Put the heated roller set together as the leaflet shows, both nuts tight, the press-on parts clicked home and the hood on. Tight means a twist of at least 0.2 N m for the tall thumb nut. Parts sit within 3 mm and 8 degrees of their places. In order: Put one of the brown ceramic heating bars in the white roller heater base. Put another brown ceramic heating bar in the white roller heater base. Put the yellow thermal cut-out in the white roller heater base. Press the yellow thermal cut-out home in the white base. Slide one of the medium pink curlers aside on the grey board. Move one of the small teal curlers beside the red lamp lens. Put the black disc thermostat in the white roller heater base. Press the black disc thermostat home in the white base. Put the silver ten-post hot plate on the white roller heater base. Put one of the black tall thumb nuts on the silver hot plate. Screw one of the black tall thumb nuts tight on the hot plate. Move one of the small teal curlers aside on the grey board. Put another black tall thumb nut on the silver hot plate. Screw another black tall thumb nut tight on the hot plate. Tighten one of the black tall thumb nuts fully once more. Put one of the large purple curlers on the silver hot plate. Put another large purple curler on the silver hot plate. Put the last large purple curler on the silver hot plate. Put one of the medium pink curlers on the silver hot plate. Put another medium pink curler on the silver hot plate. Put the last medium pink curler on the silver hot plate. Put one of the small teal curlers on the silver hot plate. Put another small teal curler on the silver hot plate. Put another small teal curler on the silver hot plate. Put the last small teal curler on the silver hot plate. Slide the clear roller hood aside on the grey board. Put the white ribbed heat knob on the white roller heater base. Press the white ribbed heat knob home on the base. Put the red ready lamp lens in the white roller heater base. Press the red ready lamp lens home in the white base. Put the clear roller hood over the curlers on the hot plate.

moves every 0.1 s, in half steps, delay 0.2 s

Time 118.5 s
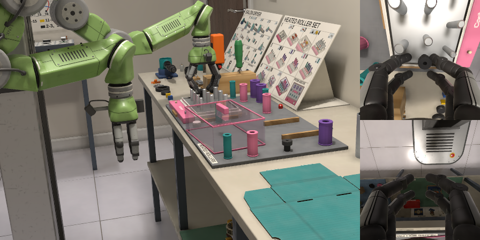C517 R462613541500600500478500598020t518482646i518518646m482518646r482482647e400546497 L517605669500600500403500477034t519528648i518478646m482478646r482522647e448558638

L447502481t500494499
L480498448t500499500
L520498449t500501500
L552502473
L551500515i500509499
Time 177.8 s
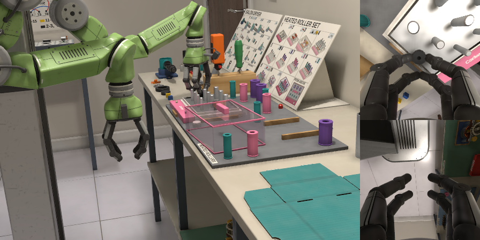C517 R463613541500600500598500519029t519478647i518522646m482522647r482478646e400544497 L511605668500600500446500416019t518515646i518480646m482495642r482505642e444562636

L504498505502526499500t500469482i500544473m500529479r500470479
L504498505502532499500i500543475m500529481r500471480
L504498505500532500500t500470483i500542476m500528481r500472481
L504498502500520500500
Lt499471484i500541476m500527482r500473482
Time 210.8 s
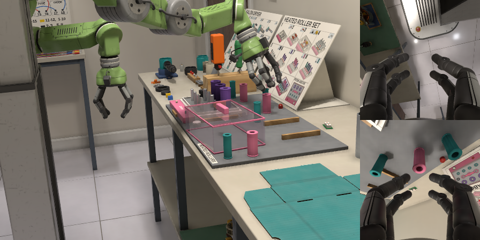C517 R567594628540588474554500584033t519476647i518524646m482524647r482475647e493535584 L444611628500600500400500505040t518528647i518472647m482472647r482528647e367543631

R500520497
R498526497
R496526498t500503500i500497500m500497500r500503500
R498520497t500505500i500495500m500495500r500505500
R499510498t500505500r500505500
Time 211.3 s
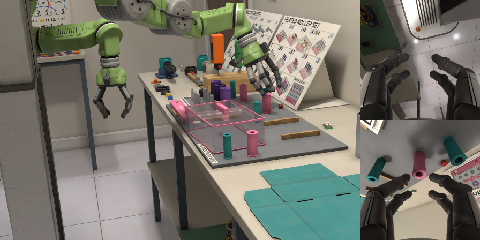C517 R567599627539588474554500584033t519476647i518524646m482524647r482475647e493535584 L444611628500600500400500505040t518528647i518472647m482472647r482528647e367543630

Rt500501500i500499500m500499500r500502500
R499500498t500510496i500486495m500486495r500514495
Rt500516494i500477491m500478491r500522491
Rt500511496i500484494m500487495r500513495
Rt500513495i500482493m500493497r500507497
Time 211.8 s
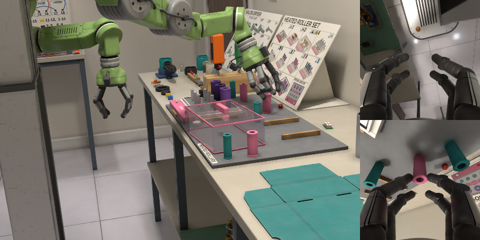C517 R567601628540588475554500584022t519481646i518519646m482509643r482491643e493535585 L444611628500600500400500505040t518528647i518472647m482472647r482528647e367543631

Rt500519492i500474488m500488494r500512494
Rt500520491i500472487m500486493r500514493
Rt500521491i500471487m500485493r500514493
Rm500486493
Rt500515495i500479492m500494498r500506498
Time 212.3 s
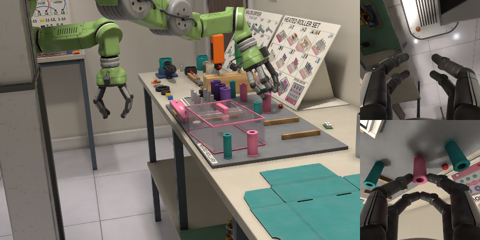C517 R567601627540588475554500584021t519482646i518519646m482505641r482494641e493535585 L444611628500600500400500505040t518528647i518472647m482472647r482528647e367543631

Rt500514495
R499496498i500480493r500506498
R499484498m500495498
R496466498t499513495i500481493r500505498
R488442501m500496498
R478424504t500514495i500480492m500494497r500506497e486500498
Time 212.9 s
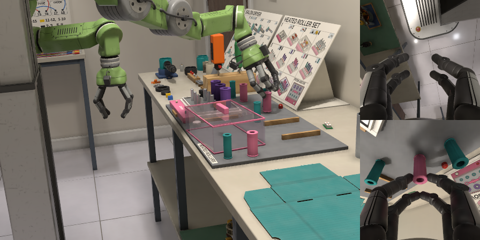C517 R567598628540588475554500584022t519482646i518519646m482506642r482494642e493535584 L444611628500600500400500505040t518528647i518472647m482472647r482528647e367543631

R457422512t500516494i500477491m500491496r500509496e478500504
R434432521t500518493i500474489m500488494r500512494e469502508
R418448527t500520491i500471486m500486492r500514492
R411464530t500521490i500469485m500484491r500516491
R406474531t500523490i500467484m500482490r500518490
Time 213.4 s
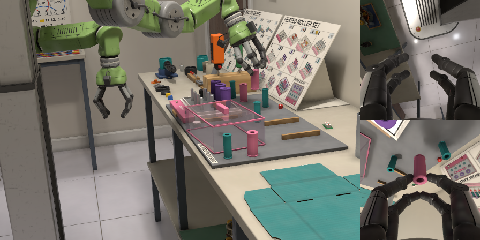C517 R556581631540588475553499585021t518482646i518519646m482505642r482494642e488536584 L444611628500600500400500505040t518528647i518472647m482472647r482528647e367543631

R403480530t500522490m500483491r500517491
R403490530i500468484
R409500528m500484491r500516491
R429520521
R453538514t500521490i500469485
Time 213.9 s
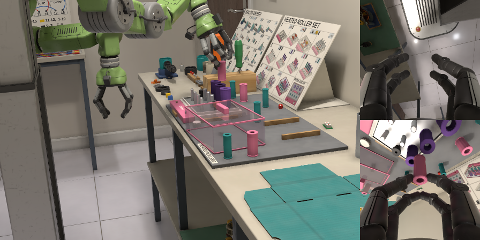C517 R528576641540588475554499584020t518482646i518519646m482505642r482494642e473536587 L444611628500600500400500505040t518528647i518472647m482472647r482528647e367543631

R477538506t500518492i500473488m500488494r500512494
R493526500501500502500t500512495i500482493m500496498r500504498
R499514498t500509497i500485495m500499500r500501500
Rm500499500r500501500
Rt500511496i500484494m500498499r500502499
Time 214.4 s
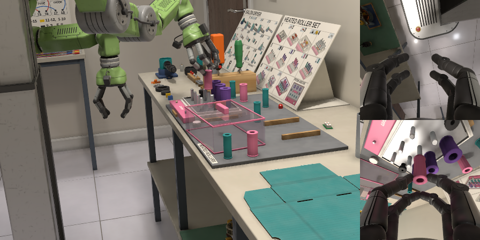C517 R522584643540588475554500584021t518482646i518519646m482506642r482493642e470539587 L444611628500600500400500505040t518528647i518472647m482472647r482528647e367543631

hold
hold
R497504500
R497510502
R498522501
R499534498
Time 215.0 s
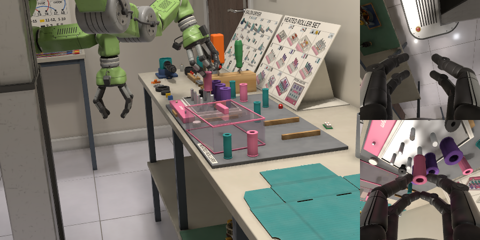C517 R521584643539588475554500584022t518481647i518519646m482506642r482493642e470539587 L444611628500600500400500505040t518528647i518472647m482472647r482528647e367543631

R498540497
R500536497
R500528497
R499516498t500509497i499488496m500498499
Rt500503499i500496499m500499500r500501500
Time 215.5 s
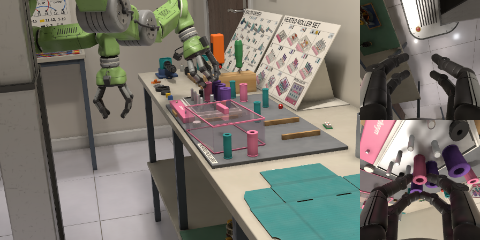C517 R521594643539588475554500584022t518481647i518519646m482506642r482493642e470542587 L444611628500600500400500505040t518528647i518472647m482472647r482528647e367543631

Rt500499500i500501500m500501500r500499500
Rt500499500i500501500r500498500
Rt500498500i500501500m500502500r500498500
Rt500498500i500502500m500503500r500497500
Rt500496500i500504500m500508501r500492501
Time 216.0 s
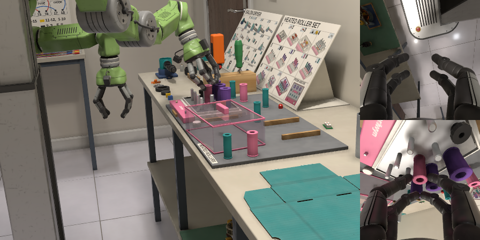C517 R521595643539588475554500584026t518479647i518521647m482508643r482491643e470542587 L444611628500600500400500505040t518528647i518472647m482472647r482528647e367543631

Rt500497500i500503500m500512503r500489503
Rt500499500i500501500m500512503r500489503
Rt500499500i500501500m500509503r500491503
Rt500499500i500501500m500507502r500494502
Rm500504501r500496501
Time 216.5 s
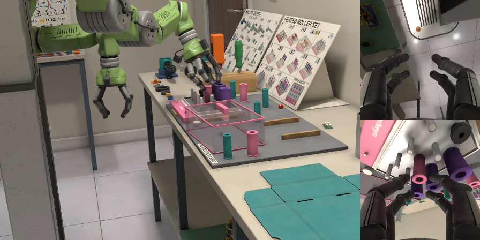C517 R521595643539588475554500584032t518476647i518524647m482521646r482479646e470542587 L444611628500600500400500505040t518528647i518472647m482472647r482528647e367543631

Ri500501500
R500496497i500499500r500499500
R500486497t500501500i500499500
R504472502500496500500
R524466517500480500500
R546468533500464500500
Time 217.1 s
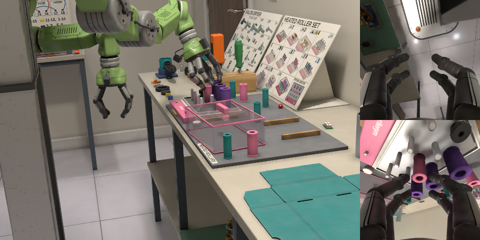C517 R521594643540588475554500584034t518475647i518525647m482525647r482475647e470542587 L444611628500600500400500505040t518528647i518472647m482472647r482528647e367543631

R558480542500454500500
R563494546500448500500
R563502546502444499500
R562504544502442499500
R563504546502442499500i500501500
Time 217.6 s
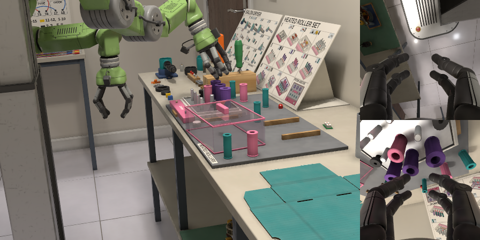C517 R534588653545589488523501597032t518476647i518524647m482525647r482475647e475538590 L444611628500600500400500505040t518528647i518472647m482472647r482528647e367543631

R563504546503446498500
R555510539504456499500
R544518530503466500500
R523520518502480499500
R506520505502492499500
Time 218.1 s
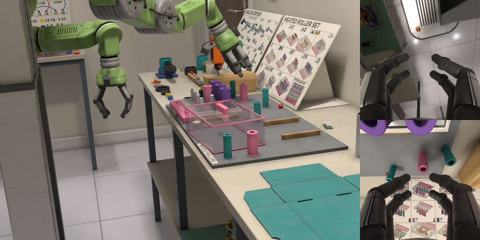C517 R551590667545589513472500596033t518476647i518525647m482525647r482475647e486532593 L444611628500600500400500505040t518528647i518472647m482472647r482528647e367543631

hold
R498502497
hold
hold
R499508498
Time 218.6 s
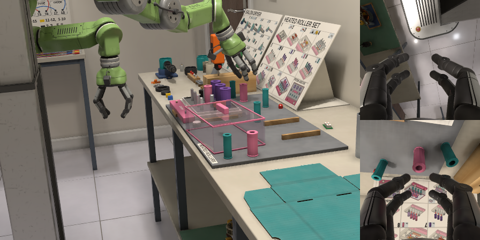C517 R553594669544588516466500594033t518476647i518525647m482525647r482475647e486532593 L444611628500600500400500505040t518528647i518472647m482472647r482528647e367543631

R498520497
R498526497
R498526497t500503500i500497500m500497500r500503500
R499518498t500506500i500495500m500495500r500506500
R499510498i500495500m500495500
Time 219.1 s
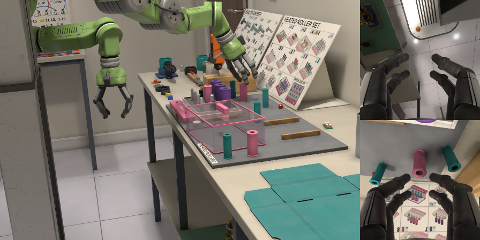C517 R553598669544588516466500594033t518476647i518525647m482525647r482475647e486532593 L444611628500600500400500505040t518528647i518472647m482472647r482528647e367543631

Rt500503499i500496499m500496499r500504499
Rt500510496i500485495m500485495r500514495
R498500497t500516493i500476490m500477490r500522490
Rt500515494i500478491m500482492r500518492
R499496498t500513496i500482494m500494498r500507498
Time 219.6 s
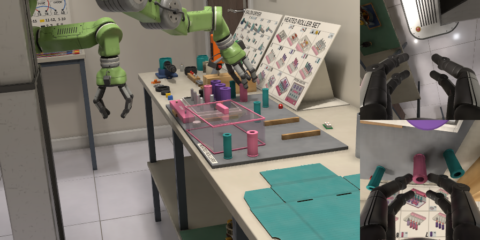C517 R553601669544588516466500594023t518481646i518520646m482517645r482483645e487532594 L444611628500600500400500505040t518528647i518472647m482472647r482528647e367543631

R499482498t500511497i500485496m500499501r500501501
R499462498t500509497i500488496m500501501r500499501
R495436496500502500500t500507498i500490497m500503502r500496502
R487414492500506500500t500505498i500493498m500505502r500495502
R464412484500522500500t500504498i500494498m500507502r500494502e479504498
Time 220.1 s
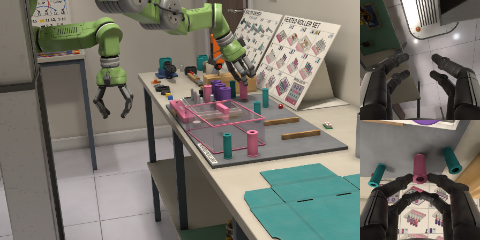C517 R553596669544588516466500594022t518482647i518520647m482507643r482493643e486533593 L444611628500600500400500505040t518528647i518472647m482472647r482528647e367543631

R441424476500538500500t500503499i500496499m500506502r500494502e466508505
R422444467498548501500i500497499m500505501r500495501
R409464462498554501500i500496499m500502501r500498501
R405482460498554501500t500505499i500494499
R409496462497550500500t500505498i500493498m500498499r500502499
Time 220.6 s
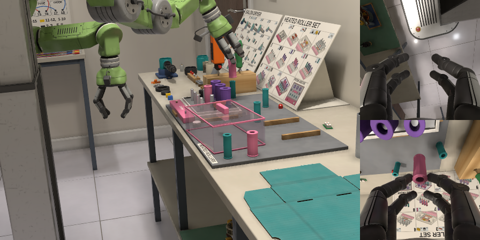C517 R539576663547588503494499600024t518481647i518521647m482515645r482485645e476535592 L444611628500600500400500505040t518528647i518472647m482472647r482528647e367543631

R428520468497538500500
R452538478498526501500t500504499i500494498m500500499r500500499
R476540488498514501500m500501500
R491530494t500505499i500492498m500499500r500501500
R498514497t500506498m500498500r500502500
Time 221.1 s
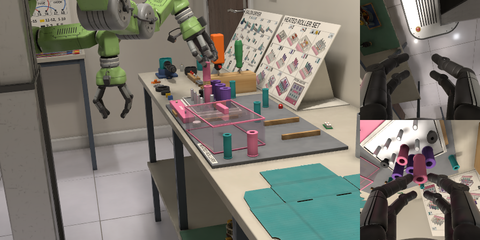C517 R521579655546588488528499596023t518481646i518520647m482514645r482486645e469538591 L443611628500600500400500505040t518528647i518472647m482472647r482528647e367543631

hold
R499500498t500505498i500494498m500500501r500500501
Rt500504499i500495499m500502501r500498501
Rt500502499i500496499m500504501r500496501
R499504498i500497499
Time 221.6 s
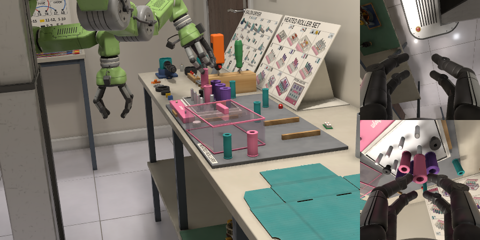C517 R520583655545588486530500595023t518481647i518520647m482513645r482487645e468539590 L444611628500600500400500505040t518528647i518472647m482472647r482528647e367543631

R497510500m500503501
R499522498t500503499i500496499m500501500
R499534498t500506498i500492497m500496498r500504498
R500538497t500507498i500490497m500494498r500506498
R500536497t500507498i500489497m500494498r500506498
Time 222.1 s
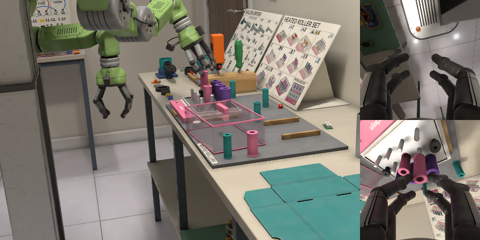C517 R520587655545588486530500595024t518481647i518521647m482517646r482483646e468540590 L444611628500600500400500505040t518528647i518472647m482472647r482528647e367543631

R500528497t500508498i500489497m500496499r500504499
R499518496t500505499i500492498m500499500r500501500
Rt500502499i500498499m500501500r500499500
Rt500499500i500501500m500503501r500497501
R499496498i500502500m500503501r500497501
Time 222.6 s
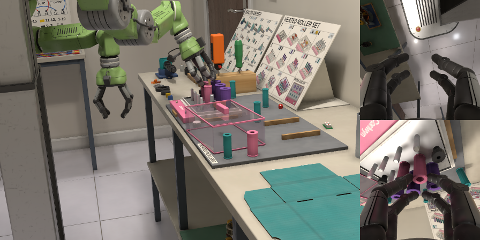C517 R520595654545588486530500595023t518481647i518520647m482511644r482490644e468542590 L444611628500600500400500505040t518528647i518472647m482472647r482528647e367543631

Rt500498500i500502500m500504501r500496501
Rt500497500i500502500m500504500r500496500
Rt500496500i500503500m500504500r500496500
Ri500501500m500507501r500494501
Rm500507502r500493502
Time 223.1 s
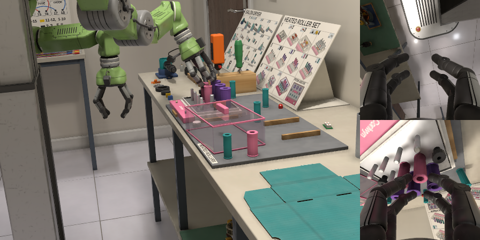C517 R520595655545588486530500596028t518479647i518523647m482515645r482485645e468542590 L444611628500600500400500505040t518528647i518472647m482472647r482528647e367543631

Ri500501500m500507502r500493502
Rt500499500m500505501r500495501
Rr500496500
Ri500501500r500498500
R499496498i500500499
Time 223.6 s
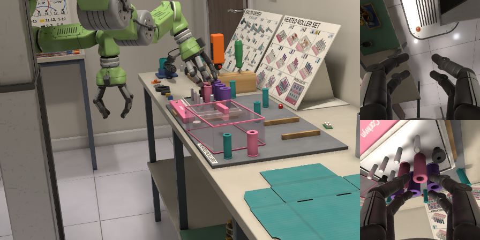C517 R520595655545588486530500596033t518476647i518525647m482524647r482477646e468542590 L444611628500600500400500505040t518528647i518472647m482472647r482528647e367543631

R500482497
R502468489
R508464460500504500500
R513468426500506500500
R517480407500508500500i500500501
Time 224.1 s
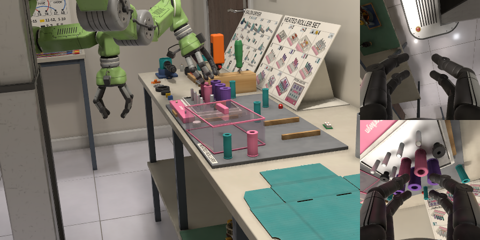C517 R520590653545588486530500595034t518475647i518525646m482525647r482475646e468541589 L444611628500600500400500505040t518528647i518472647m482472647r482528647e367543631

R520494397498510501500
R520500394498510501500e495536432
R522500393497512500500e494534433
R523500395497512500500e492528434
R521500396497512500500e492524437
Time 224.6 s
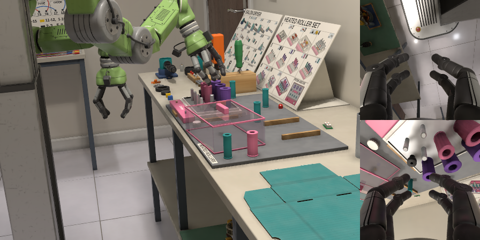C517 R526587624543588483538499593034t518475647i518525647m482525647r482475646e467552568 L443611628500600500400500505040t518528647i518472647m482472647r482528647e367543630

R520502394497512500500
R520502394498512501500
R522500393498512501500
R520500394499514498500
R520502394499514498500
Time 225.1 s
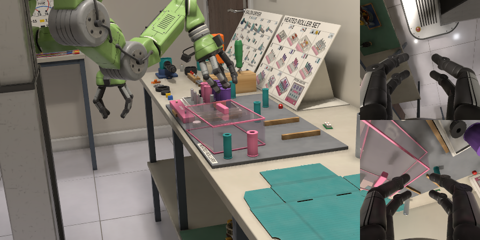C517 R531586596541589479547499588034t518475647i518525647m482525647r482475646e463558551 L443611628500600500400500505040t518528647i518472647m482472647r482528647e367543630

R521500396497512500500
R521500396497510500500
R521500396498510501500
R520502394498512501500e483514473 Le500498500
R520502397499512498500
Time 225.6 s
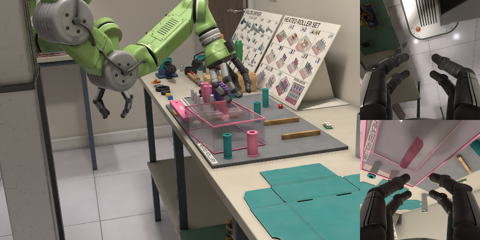C517 R537587570539589475555500583034t518475647i518525647m482525647r482475646e459560540 L443611628500600500400500505040t518528647i518472647m482472647r482528647e367543630

R520500397499510498500
R520502402499508498500
R516518420497508500500
R511532440497506500500
R507534468
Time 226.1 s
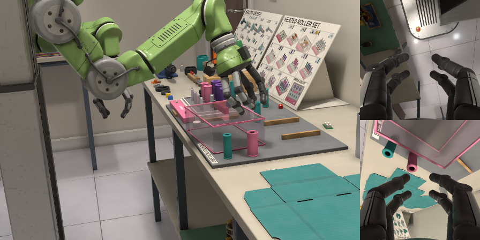C517 R542588541536589471563500577034t518475647i518525647m482525647r482475646e454563534 L443611628500600500400500505040t518528647i518472647m482472647r482528647e367543630

R503526490
R502514499
R500506500
hold
hold
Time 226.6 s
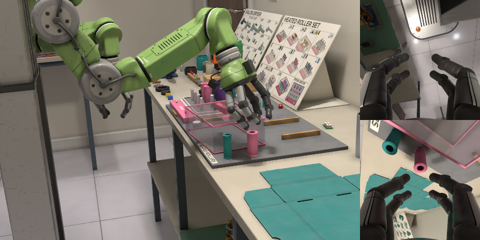C517 R543594536536588470564500577034t518475647i518525647m482525647r482475646e452564533 L443611628500600500400500505040t518528647i518472647m482472647r482528647e367543630

hold
hold
R501500502
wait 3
R498510501
R500522503
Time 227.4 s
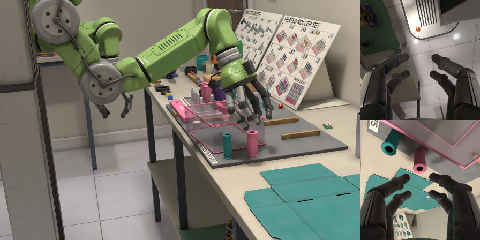C517 R543594537536588470564500577034t518475647i518525647m482525647r482475646e452564533 L443611628500600500400500505040t518528647i518472647m482472647r482528647e367543630

R501526502
R500526500t500504500i500496500m500497500r500502500
R499520498t500506500i500494500m500495500r500504500
R500512500t500506500i500494500m500495500r500504500
Rm500495500r500504500
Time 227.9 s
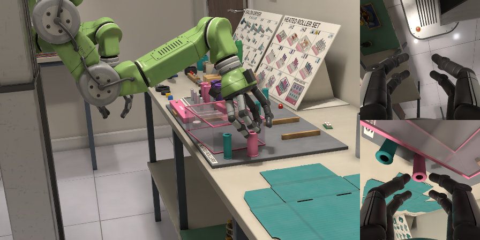C517 R543600537536588470564500577030t518477647i518523647m482524647r482476646e451565532 L443611628500600500400500505040t518528647i518472647m482472647r482528647e367543630

Rt500505498i500494498m500495498r500504499
Rt500512495i500483493m500486494r500514495
Rt500517493i500476490m500480492r500520492
Rt500514495i500480492m500487495r500513495
R499498498t500511496i500484494m500498500r500502500
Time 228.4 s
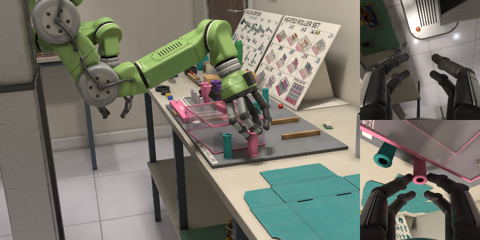C517 R543601537536588470564500577022t518481646i518520646m482508642r482491642e450566532 L443611628500600500400500505040t518528647i518472647m482472647r482528647e367543630

R500482500t500508497i500487496m500504502r500496502
R498460501t500506498i500490497m500507503r500494503
R498432504t500504499i500493498m500508503r500492503
R498412511500498500500t500504499i500494498m500507502r500493502
R494410536500486500500t500504499
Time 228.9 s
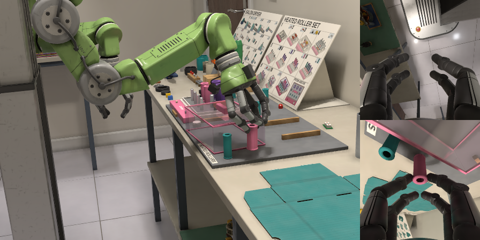C517 R543595537536588470564500577023t518481647i518520647m482510643r482489644e451565533 L443611628500600500400500505040t518528647i518472647m482472647r482528647e367543630

R488426565501472502500e517484510
R481450587501464502500t500507498i500490497m500498499r500502499e511490509
R481472600500460500500t500508497i500488496m500495498r500505498e507496513 Le500508507
R480490606500456500500t500509497i500487496m500494498r500506498e503498510
R478498607501454502500t500508497i500488496m500496499r500504499e503500510
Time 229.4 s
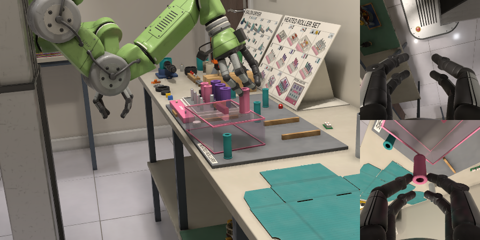C517 R540576556543588480542500591023t518481647i518520647m482514644r482485644e456560536 L443611628500600500400500505040t518528647i518472647m482472647r482528647e367543631

R477500608501452502500m500499500r500501500e507502513
R478500610501450502500t500507498i500490497m500501501r500499501e510506517 Le500500500
R479502608501448502500t500506498i500491497m500503501r500497501
R478500607502448499500t500505498i500492497m500504501r500496501
R478500607502450499500t500504499i500493498m500504501r500496501
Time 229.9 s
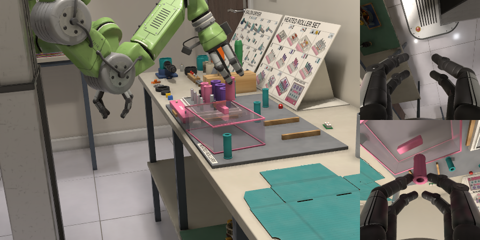C517 R534576586547588500499500600023t518481647i518520647m482511644r482488644e458561540 L443611628500600500400500505040t518528647i518472647m482472647r482528647e367543631

R479500608501450502500
R479502608501452502500t500507498i500490497m500498500r500502500
R478502607503452500500t500509497i500488496m500496499r500504499
R478500607503454500500t500510497i500487496m500495498r500505498
R480504603503460500500t500508497i500488496m500497499r500502499
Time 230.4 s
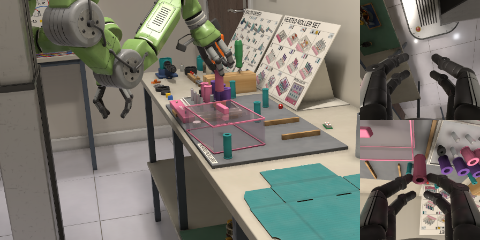C517 R528576613543588519459501591023t518481647i518520647m482513644r482485645e461560547 L443611628500600500400500505040t518528647i518472647m482472647r482528647e367543631

R484516588503468500500t500507498i500490497m500501500r500499500
R486528567503474500500t500506499i500492498m500503502r500497502
R492532537502484499500t500505499m500504502r500496502
R497528512t500504498i500494498m500504501r500496501
R498516501t500504499i500494499m500504501r500496501
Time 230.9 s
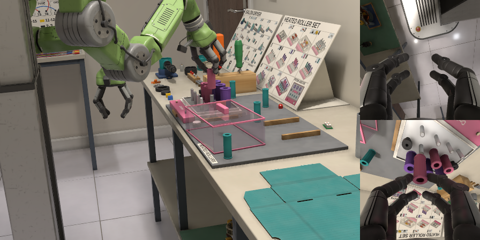C517 R524580636535588531433500575023t518481647i518520647m482512644r482486645e466559557 L444611628500600500400500505040t518528647i518472647m482472647r482528647e367543631

R499506498t500503499i500495499
Rt500504499i500494499
Ri500494498
R500500497
R500504497t500503499i500495498m500501500r500499500
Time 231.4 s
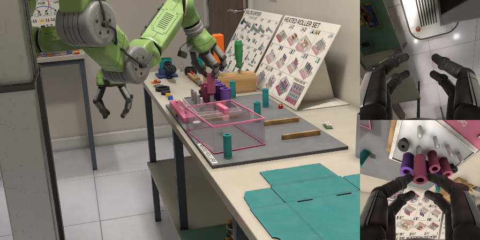C517 R524583637535588532432500574024t518481647i518520647m482516646r482482646e465560557 L443611628500600500400500505040t518528647i518472647m482472647r482528647e367543630

R499512496i500495499
R499524496
R499534496t500505498i500493498m500499499r500501499
R499538496i500492497m500498499r500502499
R499536498t500505498i500491497m500497499r500503499
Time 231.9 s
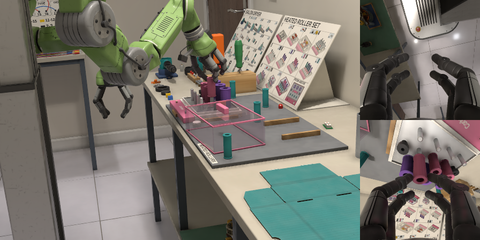C517 R524589636535588532432500574024t518481647i518520647m482517645r482482646e464561555 L443611628500600500400500505040t518528647i518472647m482472647r482528647e367543630

R499528498t500507498i500489497m500495499r500505499
R499518498t500507498i500491497
Rt500502499i500497499m500501500r500499500
Rt500499500i500501500m500504501r500496501
Rt500498500i500502500m500505501r500495501
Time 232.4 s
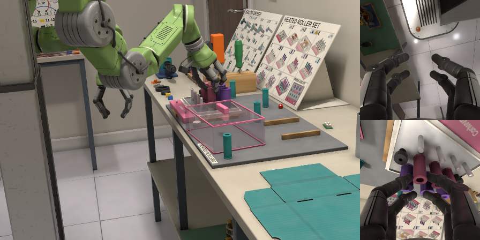C517 R524595636535588532432500574023t518481647i518520647m482512644r482486644e463563554 L444611628500600500400500505040t518528647i518472647m482472647r482528647e367543630

Rt500498500i500502500m500504500r500496500
Rt500498500i500503500m500504500r500496500
R500498497t500497500i500503500m500504500r500496500
Rm500504501r500497501
Rm500504501r500497501
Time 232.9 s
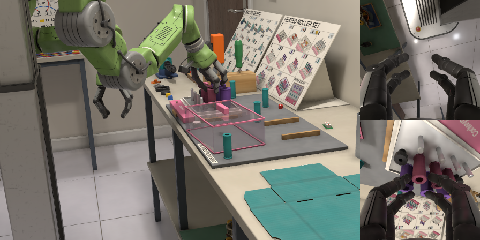C517 R523595636535588532432500574030t518477647i518523647m482518645r482480645e463563554 L443611628500600500400500505040t518528647i518472647m482472647r482528647e367543630

hold
R500498497m500503501r500498501
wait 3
R500482497
R507466493t500503500i500497500m500498501r500502500
R532464472t500505499i500493498m500495499r500506499
